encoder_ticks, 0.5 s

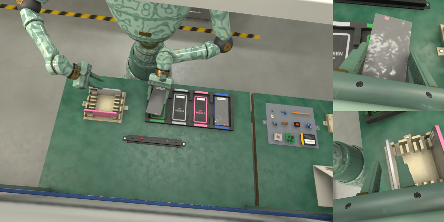R joints 42 54 -59 100 -99 72 -83, 399 -173 142, -7 68 -73, 100 3 -8, 28. L joints 21 30 -68 113 8 -86 -88, 409 97 74, 74 -6 -67, -13 -99 -5, 74. Torso joints 419. Base. Camera 862 115 1131, -35 3 -94, -12 99 8
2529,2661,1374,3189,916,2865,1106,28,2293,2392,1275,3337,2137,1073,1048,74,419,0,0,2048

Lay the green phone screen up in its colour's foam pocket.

2488,2695,1396,3207,945,2816,1059,28,2261,2348,1340,3304,2200,1002,1108,64,419,0,0,2048
